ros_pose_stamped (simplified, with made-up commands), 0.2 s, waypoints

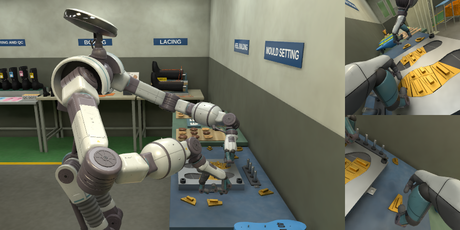R 604 -269 867, -1 -1 -100, 100 -9 -1, 26, tips 24 26 133, 25 90 135, 8 54 93. L 716 46 861, -6 -9 -99, 1 100 -9, 16, tips 26 -32 133, 26 -82 135, 8 -56 79. Base. Camera 438 -1427 1547, -2 97 -26, 100 1 -1
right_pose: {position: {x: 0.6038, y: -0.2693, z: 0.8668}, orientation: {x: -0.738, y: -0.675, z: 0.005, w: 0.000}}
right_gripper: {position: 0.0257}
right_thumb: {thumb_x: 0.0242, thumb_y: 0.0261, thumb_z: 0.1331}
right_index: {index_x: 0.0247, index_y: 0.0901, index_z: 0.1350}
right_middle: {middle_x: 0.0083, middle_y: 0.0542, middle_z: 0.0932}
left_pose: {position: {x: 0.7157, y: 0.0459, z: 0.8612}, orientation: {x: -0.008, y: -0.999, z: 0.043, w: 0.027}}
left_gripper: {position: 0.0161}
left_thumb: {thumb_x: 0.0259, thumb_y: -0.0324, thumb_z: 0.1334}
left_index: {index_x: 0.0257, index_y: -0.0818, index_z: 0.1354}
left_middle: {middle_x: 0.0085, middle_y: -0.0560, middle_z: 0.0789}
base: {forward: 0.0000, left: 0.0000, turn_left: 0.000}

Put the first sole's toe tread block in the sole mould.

right_pose: {position: {x: 0.6047, y: -0.2702, z: 0.8653}, orientation: {x: -0.738, y: -0.675, z: 0.005, w: 0.001}}
right_thumb: {thumb_x: 0.0243, thumb_y: 0.0258, thumb_z: 0.1331}
right_index: {index_x: 0.0247, index_y: 0.0899, index_z: 0.1352}
right_middle: {middle_x: 0.0082, middle_y: 0.0542, middle_z: 0.0933}
left_pose: {position: {x: 0.7153, y: 0.0449, z: 0.8532}, orientation: {x: -0.009, y: -0.999, z: 0.044, w: 0.029}}
left_gripper: {position: 0.0013}
left_thumb: {thumb_x: 0.0244, thumb_y: -0.0483, thumb_z: 0.1271}
left_index: {index_x: 0.0281, index_y: -0.0669, index_z: 0.1283}
left_middle: {middle_x: 0.0085, middle_y: -0.0561, middle_z: 0.0789}
base: {forward: -0.0001, left: -0.0001, turn_left: -0.001}
